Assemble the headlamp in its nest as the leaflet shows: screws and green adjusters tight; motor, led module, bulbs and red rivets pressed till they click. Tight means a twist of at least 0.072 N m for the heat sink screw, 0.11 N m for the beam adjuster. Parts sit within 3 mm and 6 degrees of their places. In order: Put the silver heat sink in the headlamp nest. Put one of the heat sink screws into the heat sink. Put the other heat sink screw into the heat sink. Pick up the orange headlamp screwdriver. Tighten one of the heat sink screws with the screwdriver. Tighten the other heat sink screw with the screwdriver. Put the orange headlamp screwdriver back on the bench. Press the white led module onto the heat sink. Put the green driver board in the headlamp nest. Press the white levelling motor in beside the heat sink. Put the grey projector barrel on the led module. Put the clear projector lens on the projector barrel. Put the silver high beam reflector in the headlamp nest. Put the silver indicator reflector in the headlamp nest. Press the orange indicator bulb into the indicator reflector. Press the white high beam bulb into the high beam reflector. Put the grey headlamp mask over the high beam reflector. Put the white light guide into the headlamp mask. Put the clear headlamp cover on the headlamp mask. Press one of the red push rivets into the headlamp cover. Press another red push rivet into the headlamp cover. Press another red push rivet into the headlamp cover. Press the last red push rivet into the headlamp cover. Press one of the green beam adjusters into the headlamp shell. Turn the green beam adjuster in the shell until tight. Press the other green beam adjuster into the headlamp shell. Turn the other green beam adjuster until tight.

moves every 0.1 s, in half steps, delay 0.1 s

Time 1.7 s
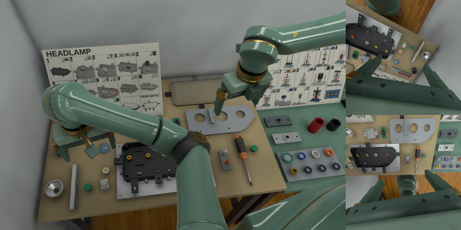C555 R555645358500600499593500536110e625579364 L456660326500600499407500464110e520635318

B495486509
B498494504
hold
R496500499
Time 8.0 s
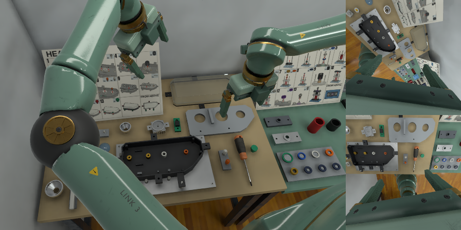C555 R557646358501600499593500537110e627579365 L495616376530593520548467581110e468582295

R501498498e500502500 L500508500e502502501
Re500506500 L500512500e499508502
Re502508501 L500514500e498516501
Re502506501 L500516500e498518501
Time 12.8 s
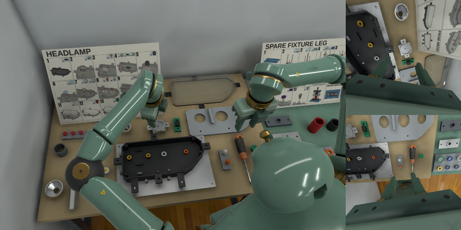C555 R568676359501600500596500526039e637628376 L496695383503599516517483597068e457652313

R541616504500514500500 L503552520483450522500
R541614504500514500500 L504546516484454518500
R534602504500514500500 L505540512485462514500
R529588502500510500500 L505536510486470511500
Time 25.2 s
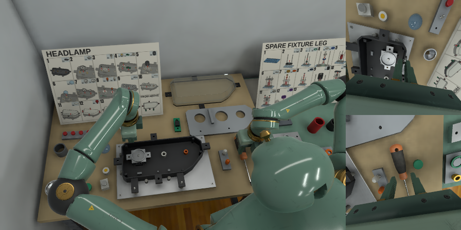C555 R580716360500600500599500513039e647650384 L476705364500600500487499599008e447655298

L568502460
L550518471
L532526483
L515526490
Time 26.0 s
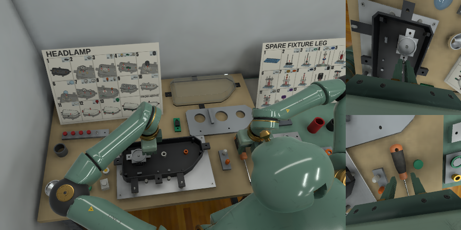C555 R579716360500600500599500513039e647650384 L490711356500600499486501599008e446659298

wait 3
L501502498
L498506499
L498514499
L501520498
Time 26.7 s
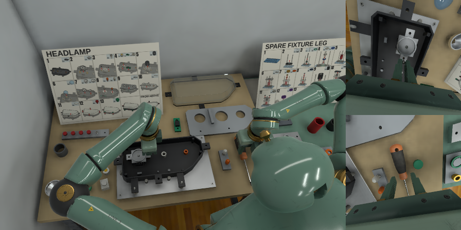C555 R579716360500600500599500513039e647650384 L490712356500600499487501599008e446659298

L501520498
L500514500
L500508500
hold
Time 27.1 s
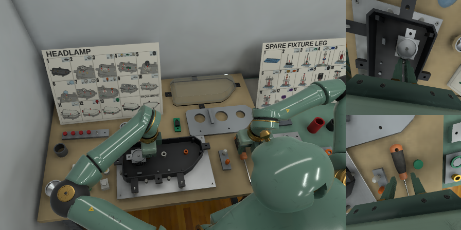C555 R579716360500600500599500513039e647650384 L489716356500600499486501599008e446662298

hold
L501500498502500501515
L501500498502500501507
hold
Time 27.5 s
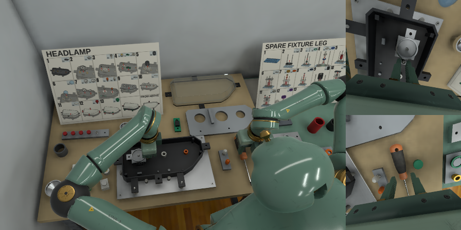C555 R579716360500600500599500513039e647650384 L489716356500600500486500599023e446662298

hold
L498490501
L493476502
L479466508
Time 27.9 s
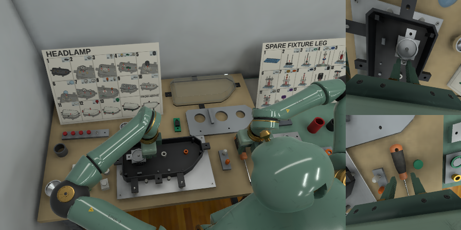C555 R579716360501600500599500513039e647650384 L489715356500600500486500599015e446662298

L457466518
L433472528
L412476536500502500500
L400480541
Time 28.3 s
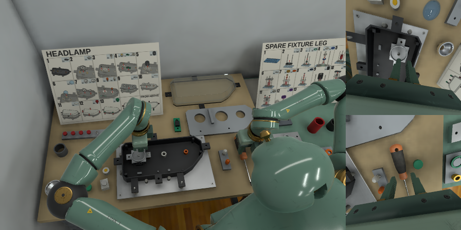C555 R579716360500600500599500513039e647650384 L478708361500600500487500599015e445657296

L393484545500502500500
L393488543500502500500
L395490544502502501500
L407496539
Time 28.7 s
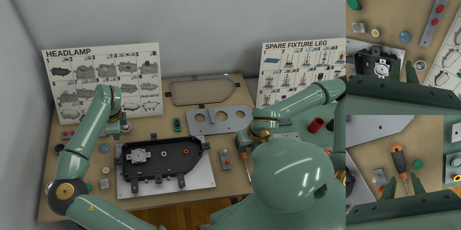C555 R579716360500600500599500513039e647650384 L457706370501600499488501599015e447655298

L416500536
L433510528501502502500
L453522519
L471528512
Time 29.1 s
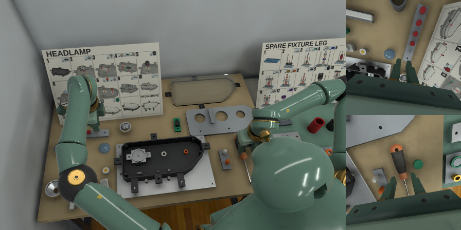C555 R579716360501600500599499513039e647650384 L439706378501600500489500599015e451655306

L488524505
L498514501
hold
hold
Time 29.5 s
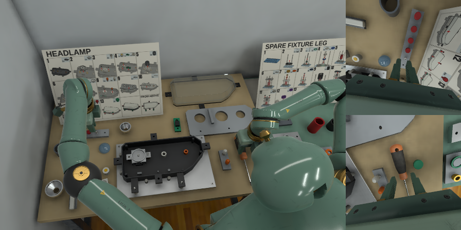C555 R579716360501600500599499513039e647650384 L435711379500600500490500599015e452658308

L501500498
L501500498
hold
hold
L501512502500500500504
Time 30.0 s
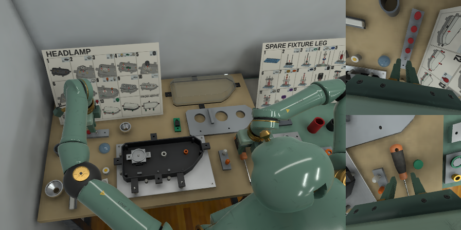C555 R579716360500600500599500513039e647650384 L435711379500600501489499599015e452658308

L500526506
L502536509
L502538507
L501530504
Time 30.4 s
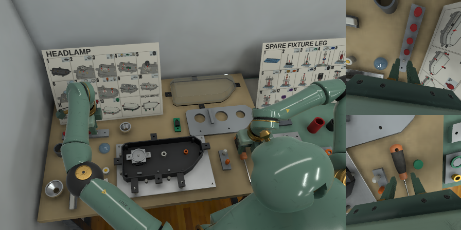C555 R579716360501600500599500513039e647650384 L436718381500600500489500599019e453661310

L499520502
L500508500
hold
hold
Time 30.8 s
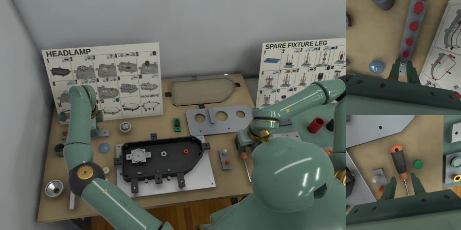C555 R579716360500600500599500513039e647650384 L436721381500600501489500599019e453664310

L501500498500500500481
hold
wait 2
L501496498
L503482497
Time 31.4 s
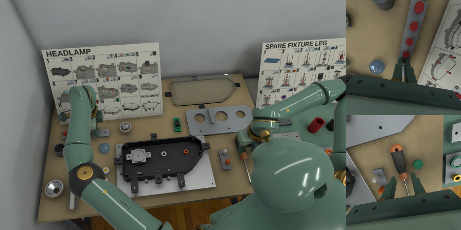C555 R579716360500600500599500513039e647650384 L436722381500600500489500599008e453664310

L508466494
L525458480
L546456466498498499500
L563458448
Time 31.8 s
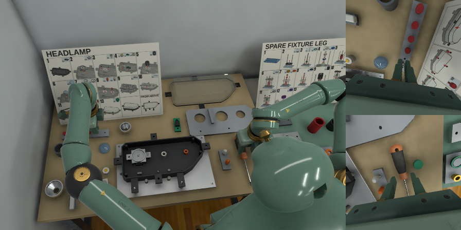C555 R579716360500600500599500513039e647650384 L438716379500600501489499599008e451661307

L580462436498498499500
L588470430500496500500
L587476432
L579484438499498498500e487490461
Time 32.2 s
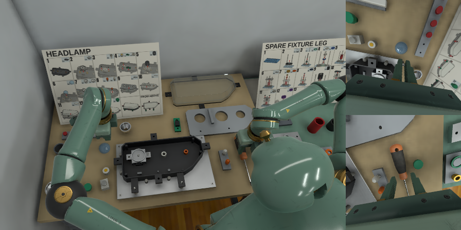C555 R579716360500600500599500513039e647650384 L454708367499600501487499599008e445657294

L568492445
L552508459
L536520471499498498500
L519524485
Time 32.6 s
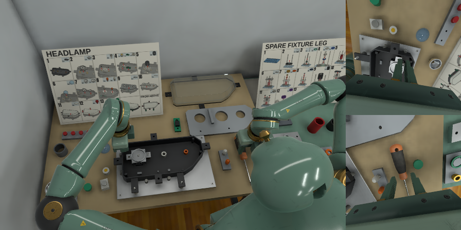C555 R580716360500600500599500513039e647650384 L469707354499600501486499599008e442657287

L508518494
L502510499
hold
hold
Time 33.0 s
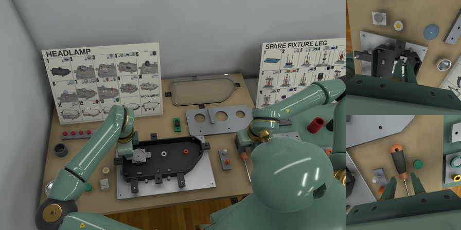C555 R579716360500600500599500513039e647650384 L471711353500600500485500599008e442658286

hold
hold
R498512499 L500502500
R496528501499500502500 L498508499
R498536501 L498516499
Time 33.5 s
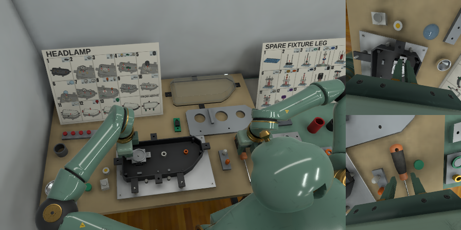C555 R579718360500600500599500513039e646651384 L471711353500600500486500599008e442659286

R500538500 L501520498
R501532498 L501518498
R501520498 L500514500
R501510498 L500508500
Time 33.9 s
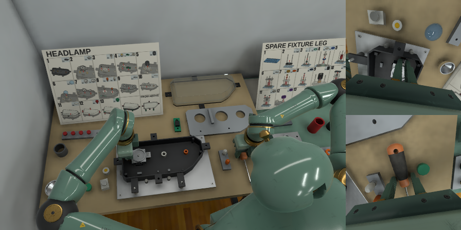C555 R579725360500600500599500513039e645656386 L471715353500600500485500599008e441660286

R500502500
L501500498
hold
R500500500500502500461 L501500498500500500515
L501500498500500500507
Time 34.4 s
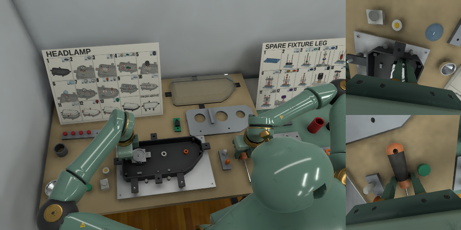C555 R579726360500600500599500512037e645656386 L471716353500600500485500599017e441661286

hold
L500498500
R501496498 L500496500
R500482500502498501500 L502486501
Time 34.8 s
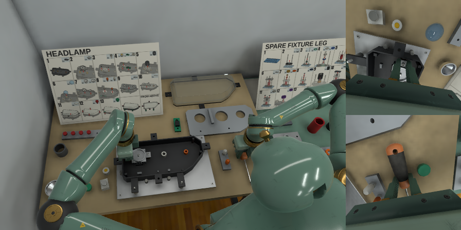C555 R579726360500600500599500512027e645656386 L471716353500600500485500599015e441661286

R497466503504494501500 L504474499498496499500
R486450511508486502500 L511460499490484499500
R471440514514474502500 L516450501482472497500
R445432515522456504500 L524442503474458490500
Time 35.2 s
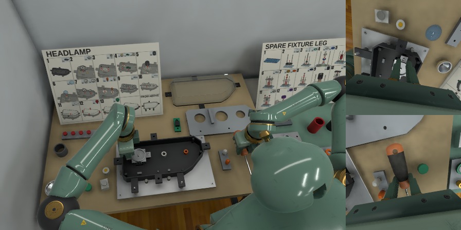C555 R577718362499600504598501520026e645652385 L472710353501600495478505597015e442659288

R421430512528442510500 L530434503469446486500
R402432506530436517500 L536428505466436481500
R392436499529434521500 L544422507466432475500
R387440494528434525500 L547420512469432470500
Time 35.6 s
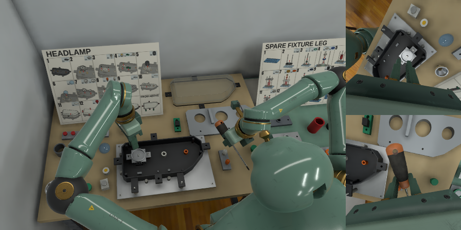C555 R558703365484596521580500560026e634640383 L479695354519595476442531575015e447652298

R386442489525434528500 L546424514472434467500
R388444485520434531500 L544428515479438467500
R394448483514438531500 L537436515484444468500
R405456484510446528500 L533444514488452469500
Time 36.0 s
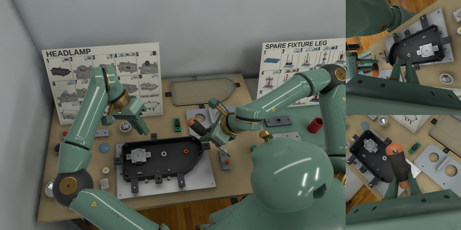C555 R534691362454586521542500591026e625637382 L488679358553581476426558534015e449653302

R419468486508458523500 L530452513493460475500
R435482487503472518500 L526460512497470482500e493512489
R451494490501484511500 L520468510499482489500
R471506493500492506500 L515482506500492494500
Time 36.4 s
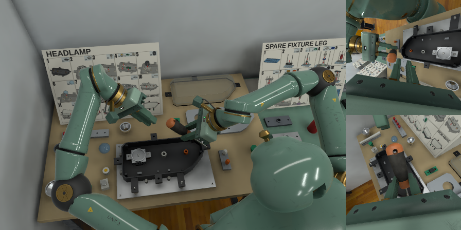C555 R517686360438578510515500599026e618642383 L494669361570570488431571511015e447657300

R487514496 L512496503
R496510499
hold
L501498498
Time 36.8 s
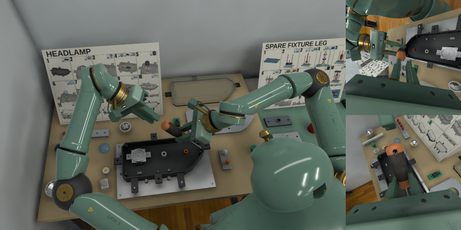C555 R514688359436576509513500599027e615644383 L496667361572569490432573510015e448657301

hold
hold
L502500499500500500535
hold
L501498498
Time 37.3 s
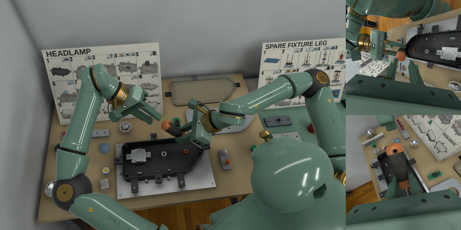C555 R514688359436577509513500599027e615644383 L496668362572569490432573509045e448657301

hold
L502500499
L516504496
L531512495
L543526494
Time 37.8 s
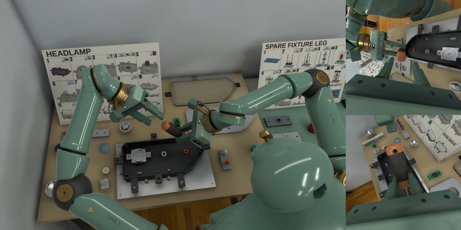C555 R514688359436577509513500599027e615644383 L498668361572569490432573509050e448659301

L548536493
L546538493
L540536493
L529526494e497512495
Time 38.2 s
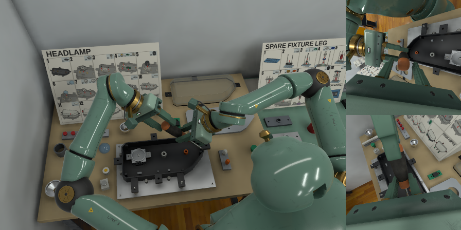C555 R514688359436577509513500599027e615644383 L508676360572569490432573509050e447665301

L520518496e497498495
L511508497
hold
hold
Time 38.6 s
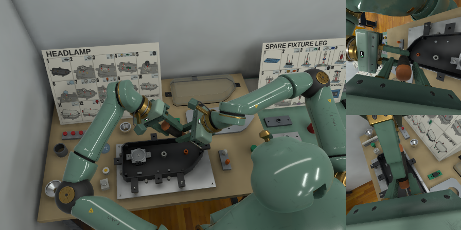C555 R514688359436577509513500599027e615644383 L512679359572569490432573509050e447665301

hold
L500500500500500500460
L500500500500500500460
L501498498500500500465
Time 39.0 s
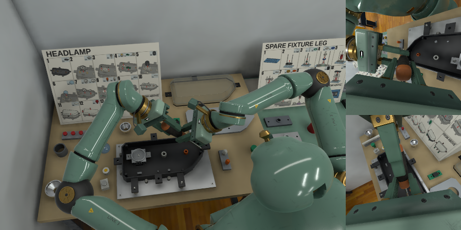C555 R514688359436577509513500599027e615644383 L512680359572568490432573509029e447665301

L501498498
hold
hold
R500498500500500500518
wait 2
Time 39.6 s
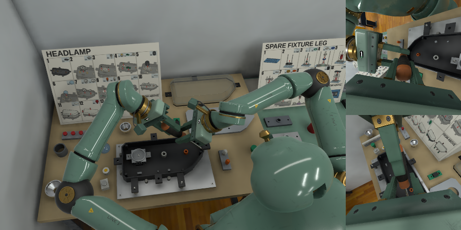C555 R514688359436577509513500599045e615644383 L512679359572569490432573509029e447665301

hold
R507492498
R518480497
R532470497
R548466502499502498500
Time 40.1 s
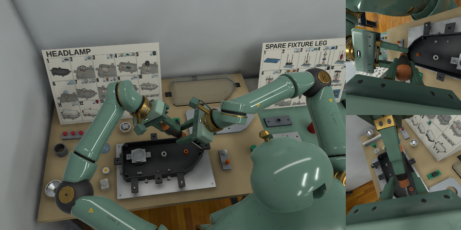C555 R517685359436576509513500599045e619642383 L512679359572569490432573509029e447665301

R567480520496518484500
R592508542492540464500
R608528557483558451500 L495492496502500507500
R614534559474566446500 L487482496503502518500
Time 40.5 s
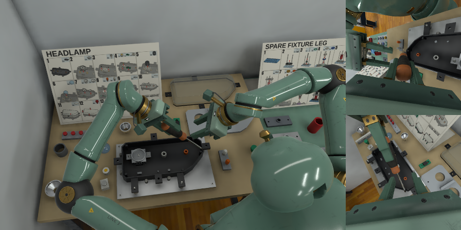C555 R530683364448584514527500596045e626637382 L512679359572569490432573509029e447665301

R608532551471564450500 L473474494506506535500
R594530543471556456500 L455472491509510553500
R578530534473546465500 L441472489512512566500
R558532523478534477500 L433474486514512571500
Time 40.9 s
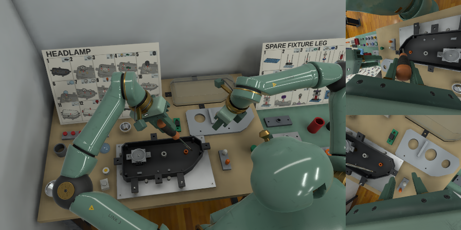C555 R553690375487599510567501574045e631633380 L506675358552585491417553516029e449654301

R539530516486522485500 L435480487514510565500
R521526508494512492500 L441490489513508554500
R508518502 L457502491508506536500
L478512496503502518500
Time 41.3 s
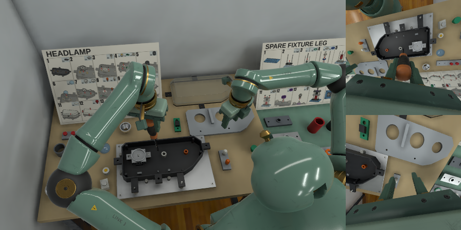C555 R562696379500600500579500561045e634636381 L492672356508600499404508526029e452639297

L492512498
hold
L501500498
hold
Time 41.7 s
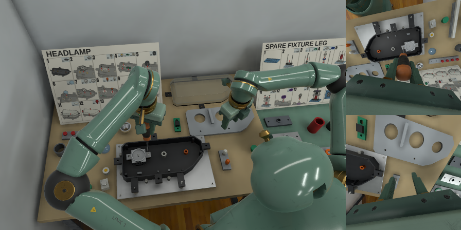C555 R562697379500600500580500561045e634637381 L489674355500600500404500527029e451638296

hold
hold
L500506500
L500514500
L498518499
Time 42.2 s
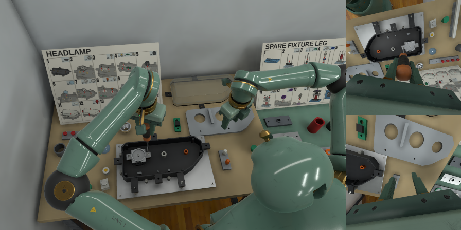C555 R562697379500600500580500561045e634636381 L489675356500600500404500527029e451639296

L500514500500508500500
L500508500500550500500
L502502501502592501500
L499502502501610498500
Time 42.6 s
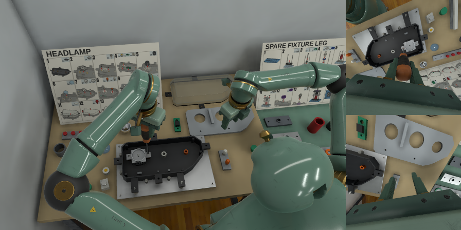C555 R562697379500600500579500561045e634636381 L489678356500600500413500550029e451640296

L501502502501616498500
L502502501501616498500
L504502501501616498500
L502502501499616498500
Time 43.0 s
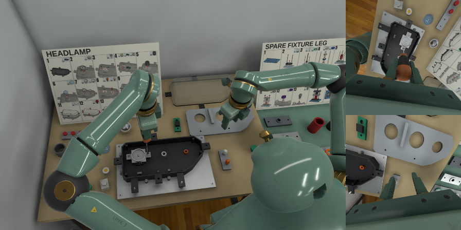C555 R562697379500600500579500561045e634637381 L489678356499600500482500598029e451637295

L502502499499614498500
L504502499499616498500
L505500497499616498500
L503500497499616498500
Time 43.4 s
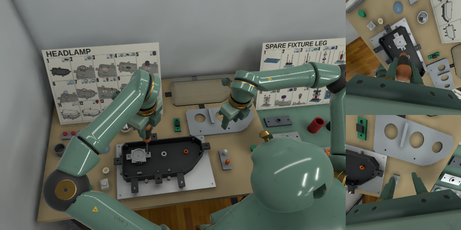C555 R562697379500600500580500561045e634636381 L489678356499600500564501577029e452635295

L503500497499614498500
L503500497497614497500
L503500497496614499500
L501500496496614499500
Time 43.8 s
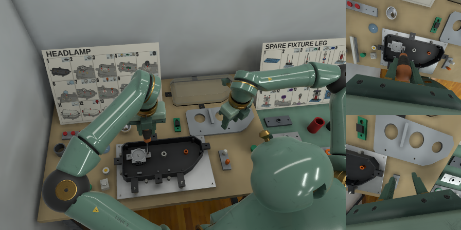C555 R562697379500600500580500561045e634636381 L489678356499600500600501490029e453633294

L501500496496616499500
L499500496496614499500
L499500496498614499500
L499500496498614501500
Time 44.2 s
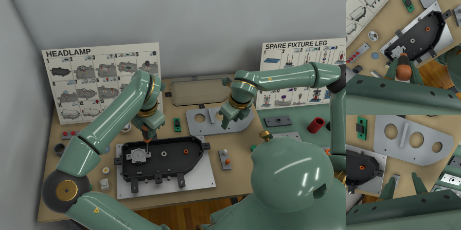C555 R562697379500600500580500561045e634636381 L489678356500600501565500424029e453632293

L499500496498614501500
L499500498498614501500
L499500498498616501500
L499500498498616501500e509484498
